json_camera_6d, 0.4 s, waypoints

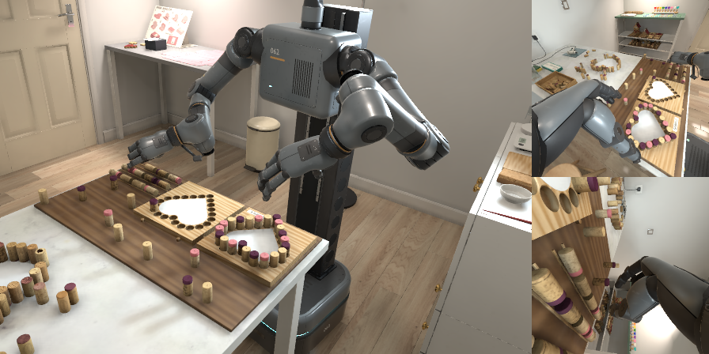R -407 -48 1270, -74 35 57, -54 19 -82, 19, tips 17 22 124, 26 70 125, 6 44 75, -13 40 66. L 52 2 838, -7 52 85, 98 -14 17, 96, tips 17 13 122, 29 -106 123, 6 -107 125, -18 -107 121. Base. Camera 675, 6 -88 -47
{"right": {"position": [-0.407, -0.048, 1.270], "rotation": [0.401, 0.915, -0.050, -0.541, 0.192, -0.819], "gripper": 0.019, "thumb": [0.017, 0.022, 0.124], "index": [0.026, 0.070, 0.125], "middle": [0.006, 0.044, 0.075], "ring": [-0.013, 0.040, 0.066]}, "left": {"position": [0.052, 0.002, 0.838], "rotation": [-0.209, -0.843, 0.496, 0.975, -0.141, 0.170], "gripper": 0.096, "thumb": [0.017, 0.013, 0.122], "index": [0.029, -0.106, 0.123], "middle": [0.006, -0.107, 0.125], "ring": [-0.018, -0.107, 0.121]}, "base": [0.000, 0.000, 0.000]}

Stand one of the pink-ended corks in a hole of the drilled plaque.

{"right": {"position": [-0.455, -0.059, 1.353], "rotation": [0.365, 0.926, -0.095, -0.644, 0.177, -0.744], "gripper": 0.019, "thumb": [0.017, 0.022, 0.124], "index": [0.025, 0.070, 0.125], "middle": [0.006, 0.044, 0.075], "ring": [-0.013, 0.040, 0.066]}, "left": {"position": [0.052, 0.002, 0.838], "rotation": [-0.209, -0.842, 0.497, 0.975, -0.141, 0.170], "gripper": 0.096, "thumb": [0.017, 0.013, 0.122], "index": [0.029, -0.106, 0.123], "middle": [0.006, -0.107, 0.125], "ring": [-0.018, -0.107, 0.121]}, "base": [0.000, 0.000, 0.000]}
